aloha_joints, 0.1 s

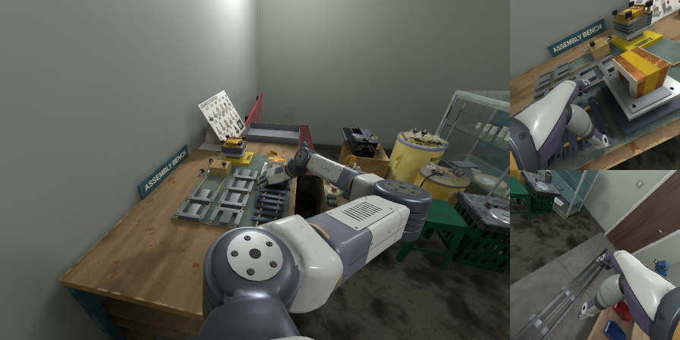R joints 96 15 -73 84 -121 94 -117, 625 1 275, 0 0 -100, 100 0 0, 96, tips 15 -12 123, 21 106 124, 4 106 125, -13 107 122, -28 104 102. L joints 82 22 102 83 -114 -47 73, 230 785 45, 6 29 -96, 93 -36 -5, 96, tips 16 9 123, 24 -128 112, 3 -120 124, -14 -118 117, -35 -114 95. Torso joints 674. Base. Head 83 31. Camera 61 89 558, 10 85 -52, 99 -12 0
[1.427, 0.377, 1.773, 1.442, -1.991, -0.821, 1.272, 1.00, 0.016, 0.009, 0.123, 0.024, -0.128, 0.112, 0.003, -0.120, 0.124, -0.014, -0.118, 0.117, -0.035, -0.114, 0.095, 1.675, 0.255, -1.273, 1.462, -2.106, 1.643, -2.035, 1.00, 0.015, -0.012, 0.123, 0.021, 0.106, 0.124, 0.004, 0.106, 0.125, -0.013, 0.107, 0.122, -0.028, 0.104, 0.102, 0.674, 0.000, 0.000, 0.000, 1.450, 0.549]

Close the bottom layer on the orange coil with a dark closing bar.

[1.425, 0.378, 1.775, 1.438, -1.991, -0.822, 1.274, 1.00, 0.016, 0.009, 0.123, 0.023, -0.128, 0.112, 0.004, -0.121, 0.123, -0.013, -0.118, 0.117, -0.035, -0.116, 0.094, 1.675, 0.256, -1.272, 1.462, -2.106, 1.643, -2.035, 1.00, 0.015, -0.012, 0.123, 0.021, 0.106, 0.124, 0.004, 0.106, 0.125, -0.013, 0.107, 0.122, -0.028, 0.104, 0.102, 0.674, 0.000, 0.000, 0.000, 1.449, 0.549]
